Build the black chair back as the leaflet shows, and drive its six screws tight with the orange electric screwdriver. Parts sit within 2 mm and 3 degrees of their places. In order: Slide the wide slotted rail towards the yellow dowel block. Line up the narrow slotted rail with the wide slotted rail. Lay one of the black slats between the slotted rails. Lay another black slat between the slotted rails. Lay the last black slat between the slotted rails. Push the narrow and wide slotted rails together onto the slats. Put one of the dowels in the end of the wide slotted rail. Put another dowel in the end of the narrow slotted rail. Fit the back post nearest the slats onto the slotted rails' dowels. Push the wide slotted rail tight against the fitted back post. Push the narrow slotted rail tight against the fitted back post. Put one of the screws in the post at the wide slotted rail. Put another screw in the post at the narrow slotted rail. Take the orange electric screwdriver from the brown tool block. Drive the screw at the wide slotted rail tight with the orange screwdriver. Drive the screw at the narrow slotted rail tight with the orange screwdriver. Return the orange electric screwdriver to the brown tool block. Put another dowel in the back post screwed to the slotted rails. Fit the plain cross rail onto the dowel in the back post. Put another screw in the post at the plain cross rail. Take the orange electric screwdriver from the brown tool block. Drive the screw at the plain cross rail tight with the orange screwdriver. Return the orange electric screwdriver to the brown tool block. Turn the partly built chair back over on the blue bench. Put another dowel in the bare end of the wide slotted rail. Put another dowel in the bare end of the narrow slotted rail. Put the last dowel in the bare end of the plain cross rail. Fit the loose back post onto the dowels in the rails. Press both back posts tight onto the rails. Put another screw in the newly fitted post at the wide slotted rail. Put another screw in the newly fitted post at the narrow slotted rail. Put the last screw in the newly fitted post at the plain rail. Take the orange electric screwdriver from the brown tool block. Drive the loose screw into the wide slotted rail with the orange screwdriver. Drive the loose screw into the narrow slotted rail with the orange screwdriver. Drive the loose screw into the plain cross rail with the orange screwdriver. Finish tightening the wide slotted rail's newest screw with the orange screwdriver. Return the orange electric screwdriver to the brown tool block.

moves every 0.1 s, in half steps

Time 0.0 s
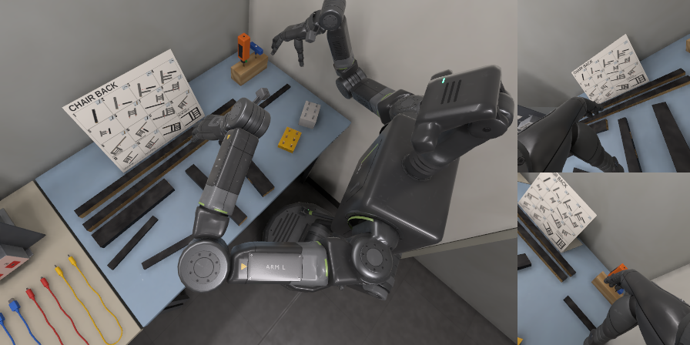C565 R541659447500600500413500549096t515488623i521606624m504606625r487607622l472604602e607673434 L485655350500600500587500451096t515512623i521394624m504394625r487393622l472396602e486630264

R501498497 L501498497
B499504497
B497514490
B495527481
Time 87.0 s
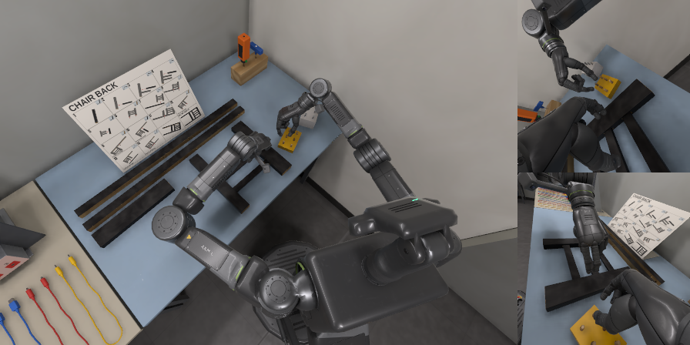C565 R545710397501594466400500499011t515528624i515565625m506544574r490540566l479539560e615680356 L517713374488599512429500429076t515499624i524408625m506408625r490459566l478461559e456674292

hold
R503512497
R503528497
R505540496
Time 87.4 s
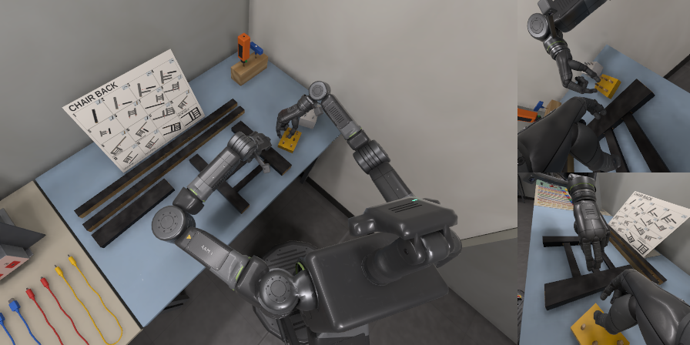C565 R546714396501594466400500499011t515528624i515565625m506544574r490540566l479539560e615682356 L517713374488599512429500429076t515499624i524408625m506408625r490459566l478461559e456674292

R505538496
R503534497
R501524497
R501520497
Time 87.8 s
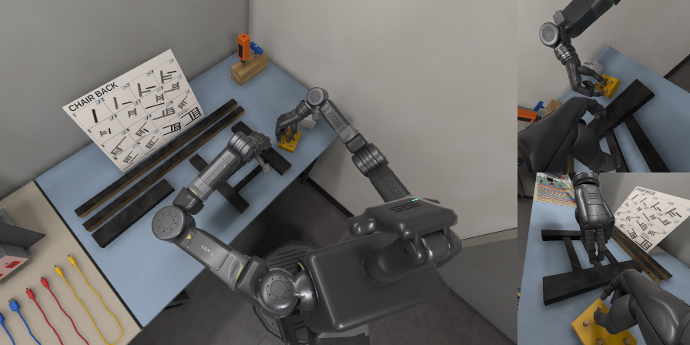C565 R546721396500594466400500499011t515528624i515565625m506544574r490540566l479539560e616686355 L517713374488599512429500429076t515499624i524408625m506408625r490459566l478461559e456674292

R504516499
R504510499
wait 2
R501496497
hold
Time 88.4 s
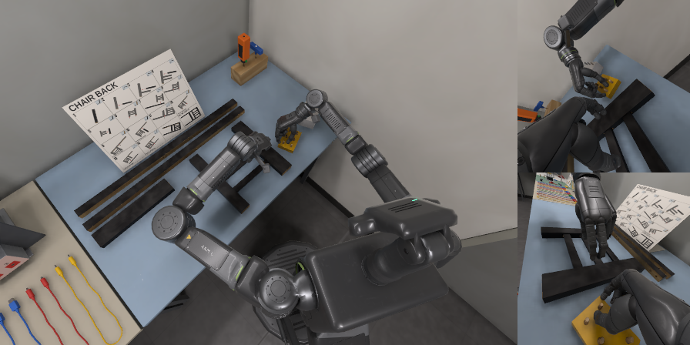C565 R546723396501594466400500499011t515528624i515565625m506544574r490540566l479539560e615687354 L517713374488599512429500429076t515499624i524408625m506408625r490459566l478461559e456674292

hold
hold
R502498499
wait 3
Rt500505500i500496500
hold
Ri500496500
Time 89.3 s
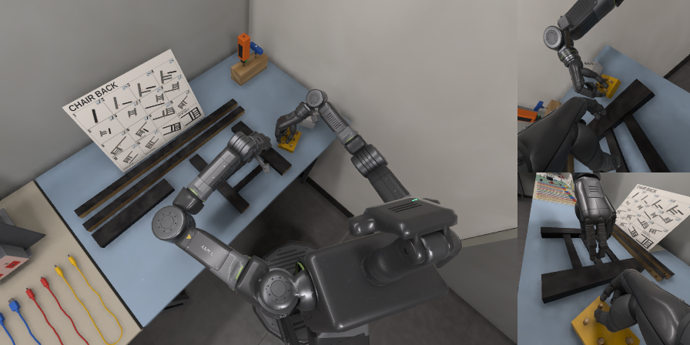C565 R546723396500594466400500499005t515532624i515562625m506543574r490540566l479539560e615687354 L517713374488599512429500429076t515499624i524408625m506408625r490459566l478461559e456674292

Rt500504500i500496500
Rt500504500i500496500
Rt500504500i500496500
Rt500504500i501495500
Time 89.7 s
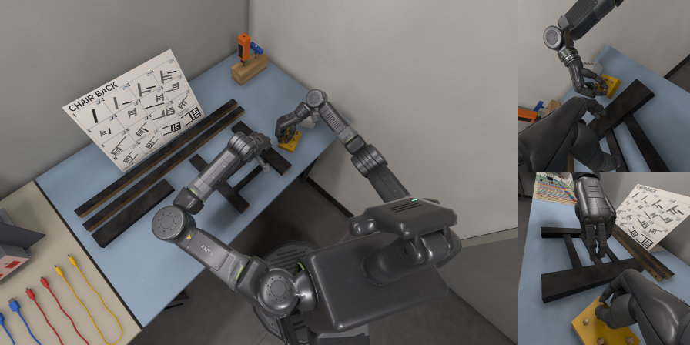C565 R546723396500594466400500499000t515536624i516558625m506543574r490540566l479539560e615687354 L517713374488599512429500429076t515499624i524408625m506408625r490459566l478461559e456674292

Rt500504500i501495500
Rt500501500i500499500
Rt501505498i501495498m500500499r500500499l500500499
Rt501509497i501492497m500500497r500500497l501500497
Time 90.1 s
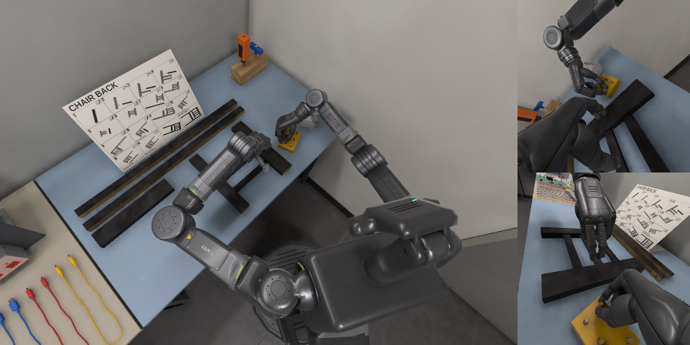C565 R546723396500594466400500499000t515537624i516556626m506544574r490540566l478539559e615687354 L517713374488599512429500429076t515499624i524408625m506408625r490459566l478461559e456674292

Ri501492497
Rt501509497i501492497m500500497r500500497
Rm500500497r500500497l501500497
Rm500500497
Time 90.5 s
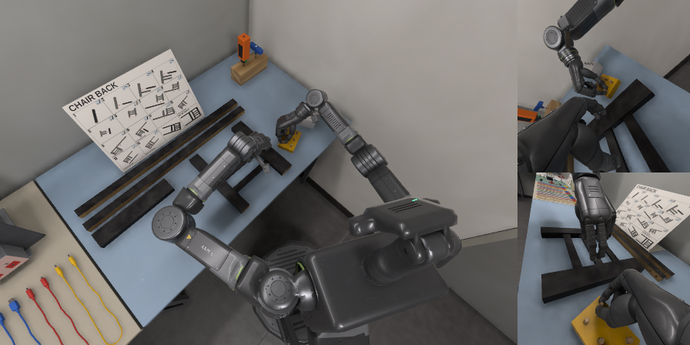C565 R546723396501594466400500499000t515538624i516556625m506544570r490540562l479539556e615687354 L517713374488599512429500429076t515499624i524408625m506408625r490459566l478461559e456674292

Rm500500497r500500497
Rm500500497r500500497l500500498
R502488499
R502470499m500500497r500501497l500500498
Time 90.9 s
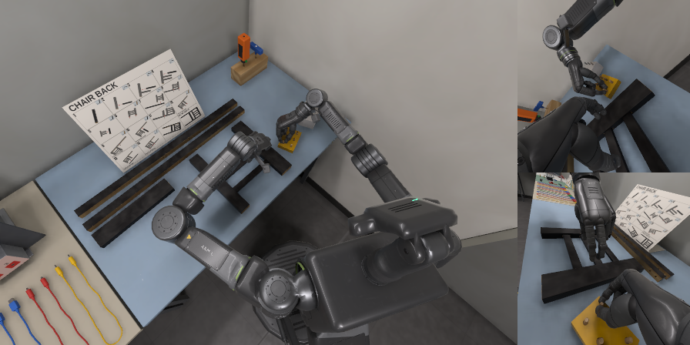C565 R546722396500594466400500499000t515538624i516556625m506544567r491540559l479539553e615687355 L517713374488599512429500429076t515499624i524408625m506408625r490459566l478461559e456674292

R502448495503500501500
R504434490506498504500m500500497l500501498
R508442482514494507500
R510466470523490510500m500501498r499501499
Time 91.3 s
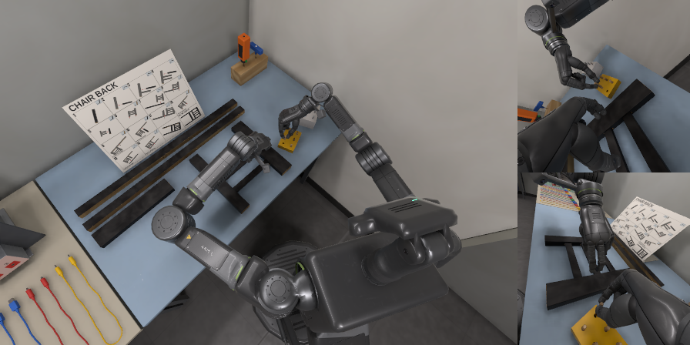C565 R546711395499596471400498497000t515538624i516556625m507544564r491541557l479540552e619685356 L517713374488599512429500429076t515499624i524408625m506408625r490459566l478461559e456674292

R513492463529488512500
R514502460531488513500r499501499l500501500e561546491
R512506461532488515500
R512508461530486516500
